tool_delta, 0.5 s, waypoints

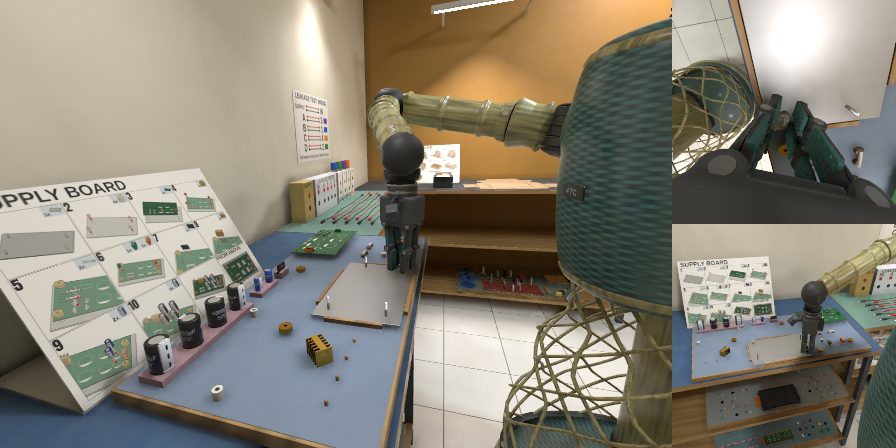R 132 254 653, 0 100 0, -73 0 69, 18. Base. Camera 300, -1 24 97, 100 5 0

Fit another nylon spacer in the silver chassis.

R563496459499500510508 B500500500
